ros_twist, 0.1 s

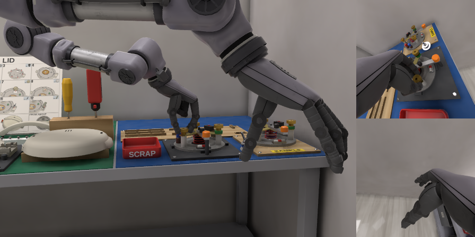R 622 -8 113, 0 0 -100, 100 0 0, 96, tips 15 -12 123, 26 105 124, 5 106 125, -16 106 122, -40 102 103. L 346 408 59, 0 -1 -100, -70 -72 1, 19, tips 15 -29 124, 22 -63 125, 5 -63 125, -12 -43 56, -28 -40 51. Base. Camera 627 -523 253, -30 94 -17, 95 30 -1

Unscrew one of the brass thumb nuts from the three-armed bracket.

right_twist: {linear: {x: 0.000, y: 0.000, z: 0.000}, angular: {x: 0.00, y: 0.00, z: 0.00}}
right_gripper: {position: 0.096}
right_thumb: {thumb_x: 0.000, thumb_y: 0.000, thumb_z: 0.000}
right_index: {index_x: 0.000, index_y: 0.000, index_z: 0.000}
right_middle: {middle_x: 0.000, middle_y: 0.000, middle_z: 0.000}
right_ring: {ring_x: 0.000, ring_y: 0.000, ring_z: 0.000}
right_little: {little_x: 0.000, little_y: 0.000, little_z: 0.000}
left_twist: {linear: {x: -0.005, y: 0.006, z: 0.010}, angular: {x: 0.02, y: -0.02, z: 1.96}}
left_gripper: {position: 0.004}
left_thumb: {thumb_x: 0.000, thumb_y: 0.000, thumb_z: 0.000}
left_index: {index_x: 0.000, index_y: 0.000, index_z: 0.000}
left_middle: {middle_x: 0.000, middle_y: 0.000, middle_z: 0.000}
left_ring: {ring_x: 0.000, ring_y: 0.000, ring_z: 0.000}
left_little: {little_x: 0.000, little_y: 0.000, little_z: 0.000}
cmd_vel: {linear: {x: 0.000, y: 0.000}, angular: {z: 0.00}}
